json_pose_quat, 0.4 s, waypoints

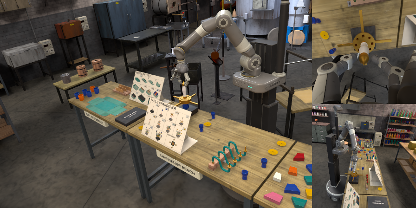R 430 -356 1147, 0 0 -100, 3 -100 0, 37, tips 0 -31 176, 30 123 158, 0 29 178, -30 123 159. Base. Camera 1508 1206 1958, -40 -79 -46, -85 51 -14
{"arm": {"position": [0.430, -0.356, 1.147], "rotation": [0.001, 1.000, 0.016, -0.002], "gripper": 0.037, "thumb": [0.000, -0.031, 0.176], "index": [0.030, 0.123, 0.158], "middle": [0.000, 0.029, 0.178], "ring": [-0.030, 0.123, 0.159]}, "base": [0.000, 0.000, 0.000]}

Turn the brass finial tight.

{"arm": {"position": [0.430, -0.354, 1.148], "rotation": [0.002, 0.899, 0.437, -0.001], "gripper": 0.036, "index": [0.030, 0.125, 0.157], "ring": [-0.030, 0.126, 0.157]}, "base": [0.000, 0.000, -0.001]}
